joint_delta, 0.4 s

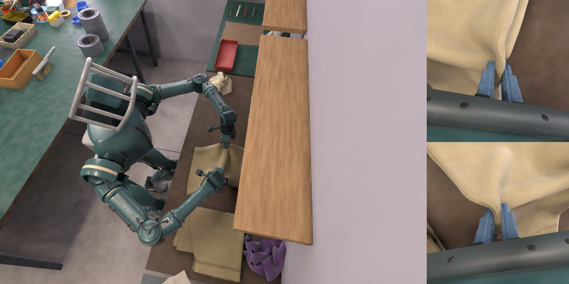R joints 90 35 -83 89 -76 78 53, 505 -79 882, 0 40 -92, -1 92 40, 11. L joints 91 31 -81 88 94 -95 57, 504 120 883, -1 -9 -100, -1 100 -9, 12. Torso joints 258. Base. Camera 562 -510 1929, -10 52 -85, 98 19 0

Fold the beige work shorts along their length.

R423559543521544413428495 L487503496507490512502494 B500500500
